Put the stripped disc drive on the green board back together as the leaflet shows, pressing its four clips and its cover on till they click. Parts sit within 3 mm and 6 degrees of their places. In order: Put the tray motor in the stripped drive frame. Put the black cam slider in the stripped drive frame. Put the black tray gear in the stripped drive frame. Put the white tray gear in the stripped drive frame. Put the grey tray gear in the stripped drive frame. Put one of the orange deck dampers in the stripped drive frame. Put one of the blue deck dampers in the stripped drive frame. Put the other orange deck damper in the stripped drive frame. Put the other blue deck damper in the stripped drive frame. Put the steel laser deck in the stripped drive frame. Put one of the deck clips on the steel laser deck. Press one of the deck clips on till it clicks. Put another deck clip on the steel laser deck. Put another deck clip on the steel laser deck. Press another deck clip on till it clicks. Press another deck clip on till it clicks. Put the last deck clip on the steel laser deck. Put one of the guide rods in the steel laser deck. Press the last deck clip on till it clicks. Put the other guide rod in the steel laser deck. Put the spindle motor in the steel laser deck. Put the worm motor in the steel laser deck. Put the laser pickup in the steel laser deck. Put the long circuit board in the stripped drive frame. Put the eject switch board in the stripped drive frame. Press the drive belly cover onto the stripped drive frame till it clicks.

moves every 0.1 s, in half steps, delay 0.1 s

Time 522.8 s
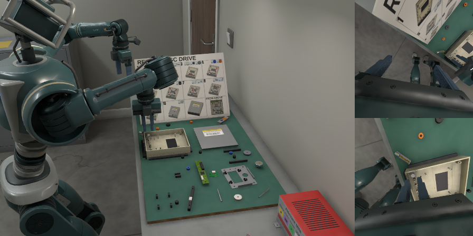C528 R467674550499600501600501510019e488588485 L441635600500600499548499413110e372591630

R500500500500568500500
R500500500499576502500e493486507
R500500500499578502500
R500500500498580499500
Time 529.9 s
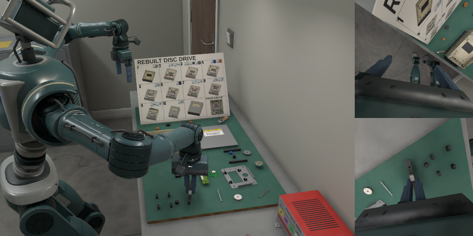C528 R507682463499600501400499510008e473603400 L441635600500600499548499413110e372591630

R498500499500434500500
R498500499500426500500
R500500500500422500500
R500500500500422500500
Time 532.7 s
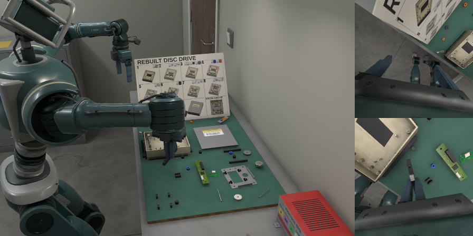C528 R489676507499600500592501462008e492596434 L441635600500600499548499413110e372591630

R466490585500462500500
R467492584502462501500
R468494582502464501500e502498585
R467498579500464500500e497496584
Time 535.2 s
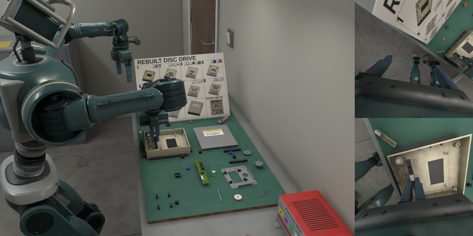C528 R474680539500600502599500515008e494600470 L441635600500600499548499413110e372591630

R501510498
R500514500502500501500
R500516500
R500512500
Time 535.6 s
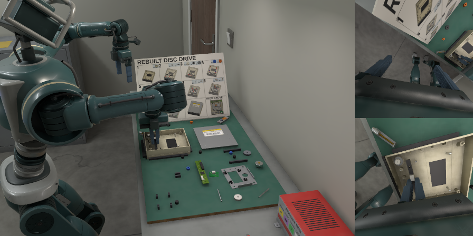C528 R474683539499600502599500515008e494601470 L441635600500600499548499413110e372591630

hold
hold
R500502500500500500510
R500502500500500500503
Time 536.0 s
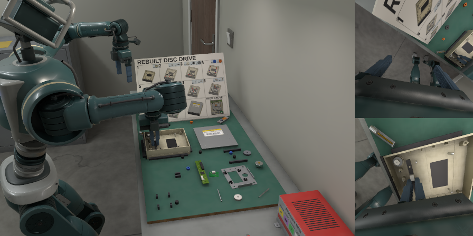C528 R474684539499600502599500515008e494602471 L441635600500600499548499413110e372591630

hold
hold
hold
hold
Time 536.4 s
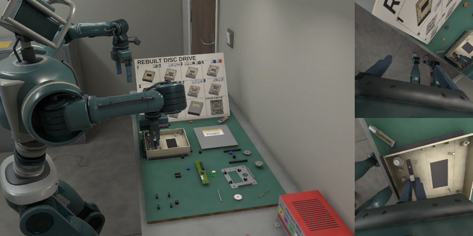C528 R474684539499600502599500515011e494602471 L441635600500600499548499413110e372591630

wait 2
R500468500 L512512489500492500460
R505440496500502500500 L525528476500484500460
R527436473500510500500 L538542463500476500460
R552456443500520500524 L549552458500470500460
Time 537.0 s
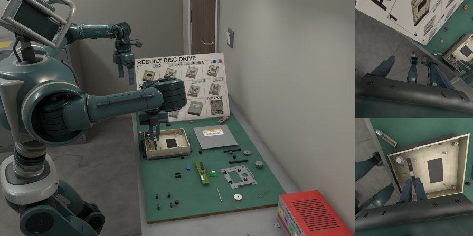C528 R475677538499600502599500514011e494599469 L444639597500600499555499416091e375591630

R568478425500524500500e505482412 L558558455500468500460
R575494418500526500500e500488409 L563562455500466500460
R575502415499526502500 L564564461501466498460
R575502415497524501500 L565564466501466498500
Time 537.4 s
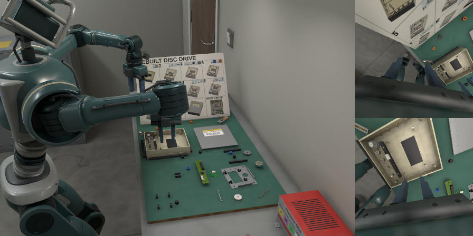C528 R487672525500600502600500498031e495595452 L455649589500600499571500430060e389594627

R576502416498524499500 L569564476500466500500
R576502416498526499500 L570562484500464500500
R574504417500526500500 L573562495500464500500
R574504417500524500500 L574562503501466498500
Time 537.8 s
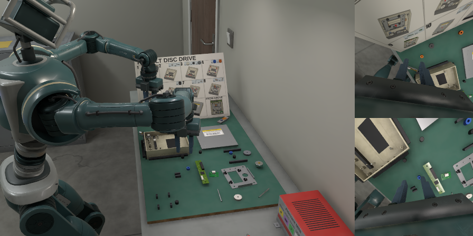C528 R505673505500600502597501478035e493597435 L471664583499600499588500453029e404600620

R574504417498524499500e480504446 L570562510501468498500e553528463
R576502416497526501500e482502457 L563558510501470498500
R575502418498526499500e484504463 L547548509501476498500
R574502417500524500500e486506470 L527538506500482500500
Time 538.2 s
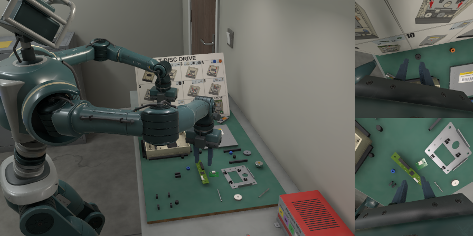C528 R521673488500600501592501460035e489598423 L485677585499600500597500474029e415606612

R574502417500524500500 L512522503
R574504417498526499500
R570516422498526499500 L501500503501500498500
R565526430500524500500 L499498502
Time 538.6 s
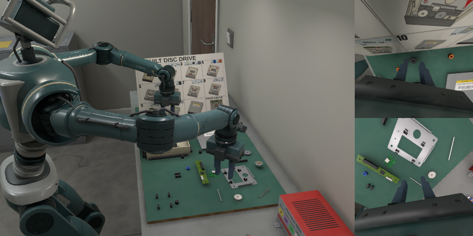C528 R536674470500600501583501444035e486600418 L487681585499600499598501480029e418610609

R547534450500518500500
R527536470498514499500
R512524486
R505510496
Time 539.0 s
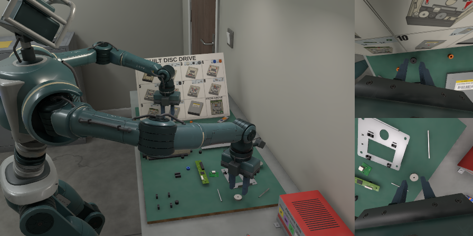C528 R545680461500600501576501435035e487603419 L487681585500600500598500480029e418609609

R500500500500500500500
R499500502
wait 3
L499514497
L499526494498500499500
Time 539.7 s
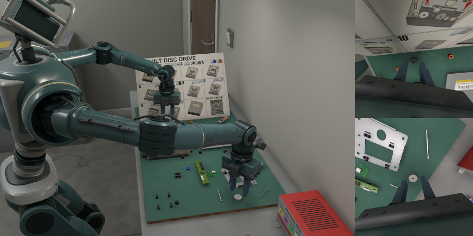C528 R545682461500600501575501434035e487604419 L487681585500600500598500480029e418609609

L499530494
L499524497
L501516498
hold
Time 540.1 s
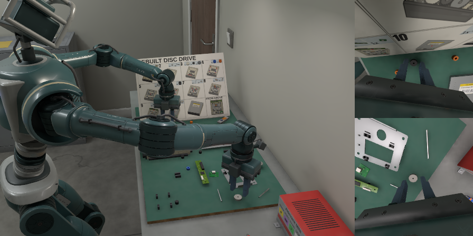C528 R545682461500600501575501434035e487604419 L487686584500600499598500480029e418612609

L500500500
hold
L500500500500500500482
hold
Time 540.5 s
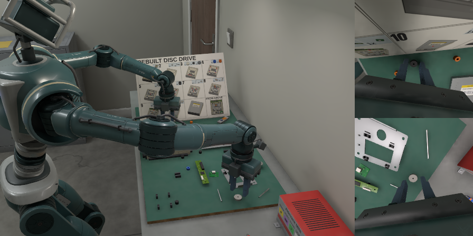C528 R545682461500600501575501434035e487604419 L487687584500600499598500480029e418613609

hold
L500500500
hold
hold
R500500500500508500500 L500488500500500500504
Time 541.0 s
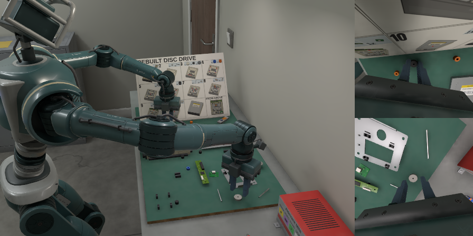C528 R545682461500600501575501434035e487604419 L487687584500600499598500480018e418613608

R500500500500518500500 L500474500500502500500
R500500500500528500500 L498464496500510500500
R500500500500534500500 L495460490500520500500
R500500500500538500500 L491460477500528500500
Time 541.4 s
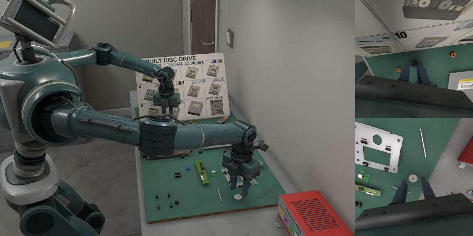C528 R545682461500600501567501426035e487604419 L487682584500600499597499477018e418610609

R500500500500538500500 L487460465500534500500
R500500500500540500500e501492503 L483468453501536503500
R500500500500540500500 L480476446499536502500
R500500500500538500500 L478486443500536500500
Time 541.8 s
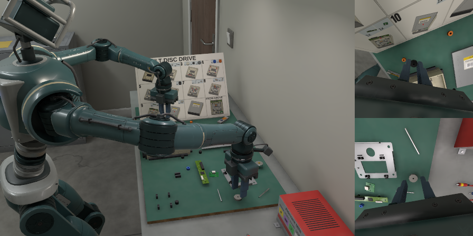C528 R545682461500600501540501408035e487603419 L484674576500600499588500453018e417606610

R499500502500534500500 L477492444500534500500
R499500502500528500500 L478496443500534500500
R500500500500520500500 L476498441499536502500
R500500500500510500500 L477500440499536502500
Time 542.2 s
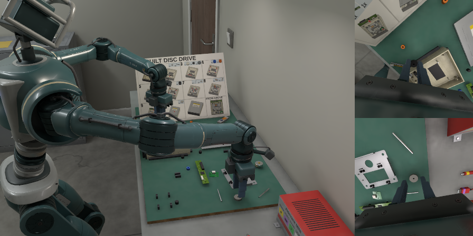C528 R545682461500600501518501402035e487603419 L479672564500600500573500432018e419604608

R500500500500504500500 L476500441500536500500
L478502443500536500500
L478504443500534500500
L478508445499534502500
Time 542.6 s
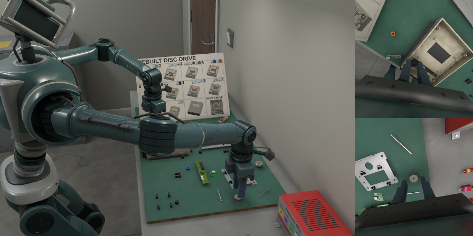C528 R545682461500600501515501401035e487603419 L474672552500600500553500415018e422604605

L480512451500532500500
L485516464500526500500
L491516477500518500500
L497510491
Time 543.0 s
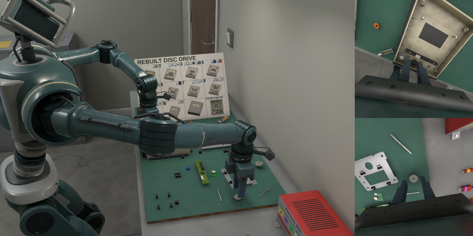C528 R545682461500600501515501401035e487603419 L470675543499600500534500406018e425606601

L499504497
hold
hold
hold
L500500500
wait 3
R497512501 L495506497498500499500
R494524501 L492512495
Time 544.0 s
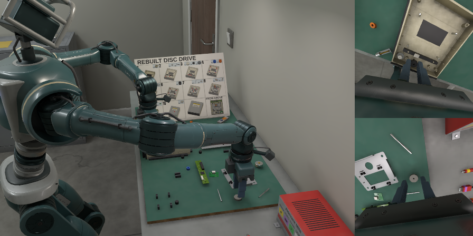C528 R545682461500600501515501401035e487603419 L470676542499600500532500405018e425606600

R494530501 L492514497
R497524501 L498512499
R500514500 L500512500
L502510501
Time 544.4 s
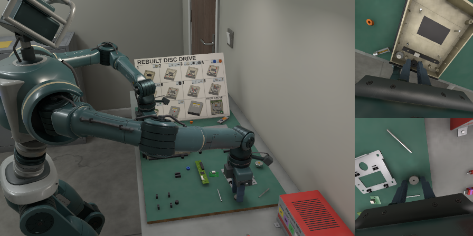C528 R544687461500600501515501401035e488605420 L469679541500600499532499405018e425608601

L502506501
hold
L502500501501500498500
hold
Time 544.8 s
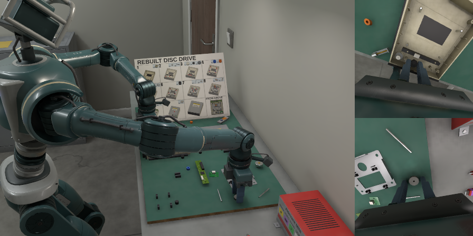C528 R544687461500600501515501401035e488605420 L469680541500600499532499405018e425609600

hold
R500500500500500500482 L502500501500500500510
L502500501500500500504
hold
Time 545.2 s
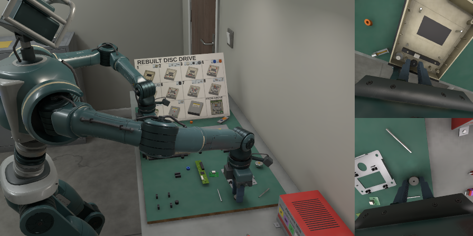C528 R544687461500600501515501401026e488605420 L469680541500600499532499405024e425608600

hold
hold
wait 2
R500488500 L500486500
R498474503 L501472503
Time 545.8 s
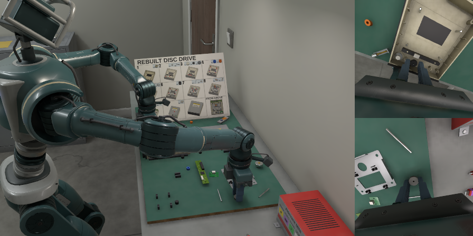C528 R544687461500600501515501401023e488605420 L469680541500600500532500405022e425608600

R481462521 L508462513500490500500
R463460543 L517464525500478500500
R444470564 L526474544500470500500
R432482578e503482509 L532484554500466500500
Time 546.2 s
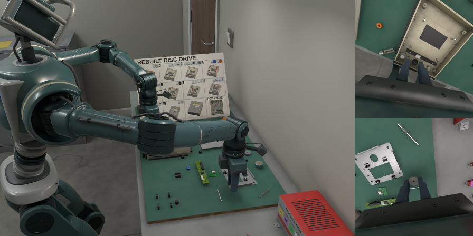C528 R539680467500600501515501401023e487602418 L472673545500600500541500409022e424605602

R426490583e509482520 L537490560500464500500e487488516
R426494583 L538494563501464498500e490492512
R426494583 L538496563501464498500
R428494584 L537498560500464500500
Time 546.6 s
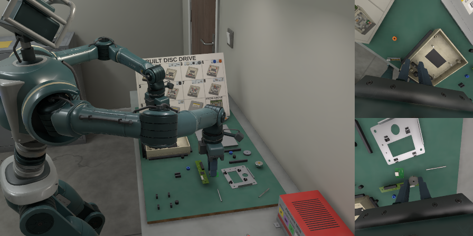C528 R524678484500600500515500401023e488599421 L479670557501600500563499422022e422603605

R428494584 L539498561500464500500
R426494583 L538498563500464500500
R426494583 L536496562500464500500
R426494583e517486573 L536496562501464498500
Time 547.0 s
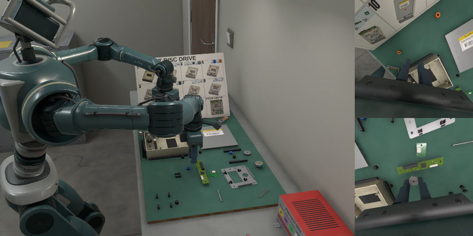C528 R508676501500600500515500401023e492597431 L487670570500600499581499442022e421604606

R426494583 L539496561503464499500
R426492583 L539498561502466501500
R426494583 L537502557500466500500
R426494583 L533506552501468498500
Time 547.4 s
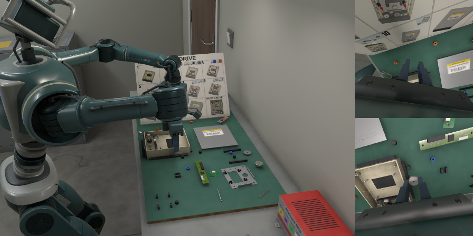C528 R493675519499600500515500401023e495595446 L495669583500600500593500464022e423605604

R426494583 L524510540501476498500
R426494583 L514512526501482498500
R428498582e486496594 L507510512
R431504577
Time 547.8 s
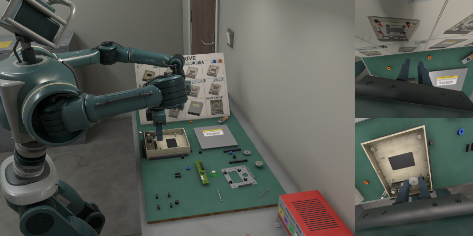C528 R477674536499600500515500401023e494595465 L500671591501600500598500481022e425607601

R447510559500500500500
R464516541 L500498500
R481510521
hold
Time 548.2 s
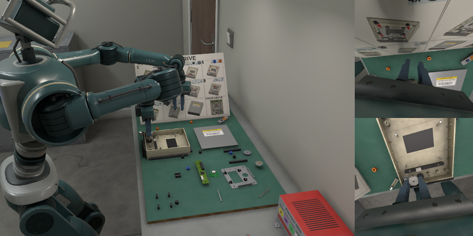C528 R467676547499600499515499401023e491596480 L500671591501600500598499481022e425607601

R500500500 L500500500
hold
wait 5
R501504498
R503510499
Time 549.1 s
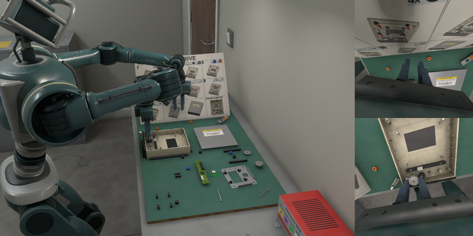C528 R467676547499600500515500401023e491596481 L500671591501600500598499481022e425607601

R503514499
R500514500
R498512499
R498510499
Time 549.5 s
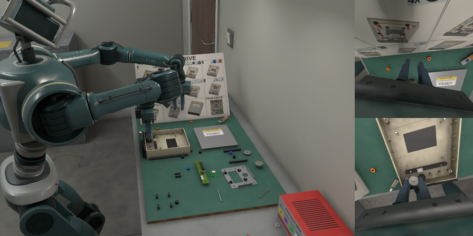C528 R467679547499600500515500401023e491597481 L500671591501600500598499481022e425607601

hold
hold
hold
R500500500500500500510
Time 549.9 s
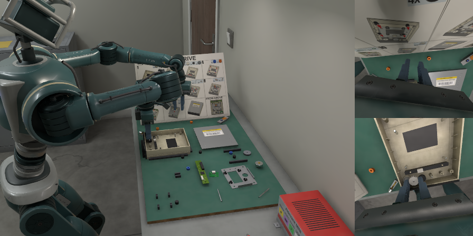C528 R467680547499600500515500401023e491598481 L500671591501600500598499481022e425607601

R500500500500500500504
hold
hold
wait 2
R500486500
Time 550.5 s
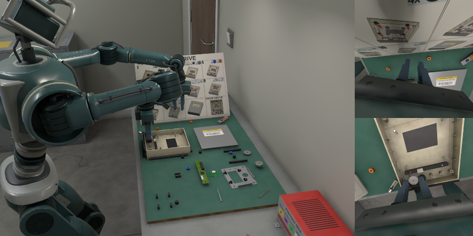C528 R467680547499600500515500401027e491598481 L500671591501600500598499481022e425607601

R506472499
R529462493499500497500
R556464487502500494512
R584476481501500491500
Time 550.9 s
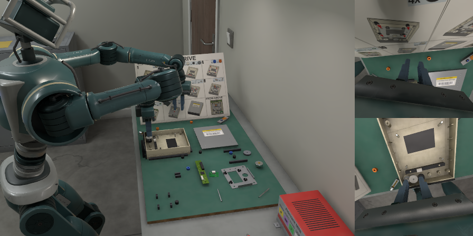C528 R469675547500600500515500401027e491596480 L500671591501600500598499481022e425607601

R602492476501500491500
R610500474501500491500
R608504473501500491500
R607504475501500491500
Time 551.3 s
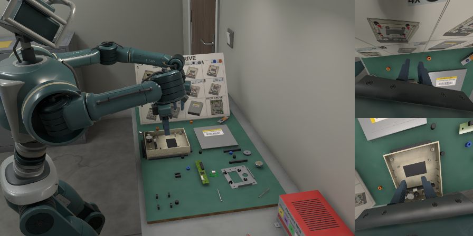C528 R486672543505600501515500401039e493594471 L500671591501600500598499481022e425607601

R607502475502500489500 L498500499500498500500
R607502475502500489500 L487504491500492500500
R605504475502500489500e503506488 L472508484500484500500
R606504476502502489500e502504494 L456514476500476500500
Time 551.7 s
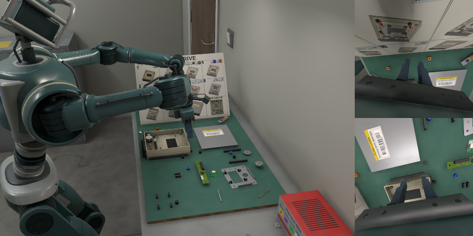C528 R509673538512599502515500401039e495596465 L499672591501600500598499482022e424607602

R607502475501500491500e501508498 L444518468500468500500
R607502475501500491500e502518501 L436520463500464500500
R606502474502500489500 L436520463497464501500
R605502475502500489500 L439524465497464501500
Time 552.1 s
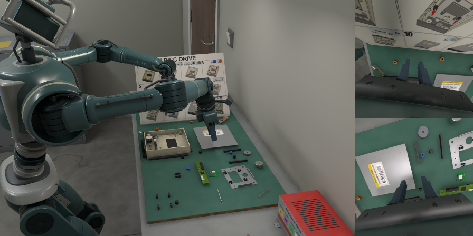C528 R534674532519598503515500401039e495599464 L488675584501600501600499504022e418607609

R604504477502500489500 L444528468500466500500
R600514479502500489500 L459526475500474500500e484500513
R592524479501500491500 L475522484500482500500
R566532486500500493500 L488512492499490502500
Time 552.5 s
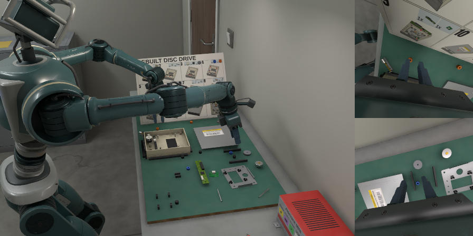C528 R556675527526597505515501401039e495605468 L477680578501600500596499527022e413607614

R538534494500500493500
R517522499
hold
hold
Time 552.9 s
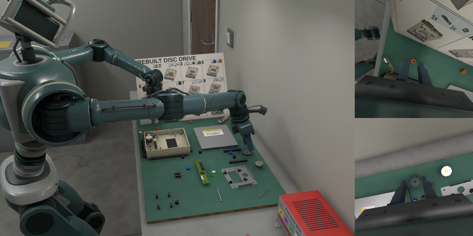C528 R566681525530595505515500401039e493612476 L475682577501600500595499531022e412608614

R499502502
hold
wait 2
R500512500
R498526499502500501500
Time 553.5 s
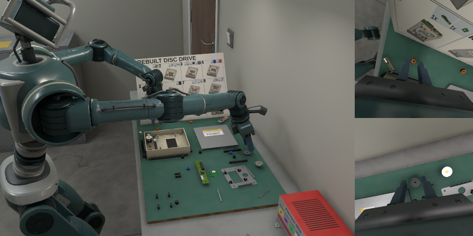C528 R566681525530595505515500401039e493612476 L475682577501600500595500531022e412608614

R498530499
R498524499
R499514502
R500506500
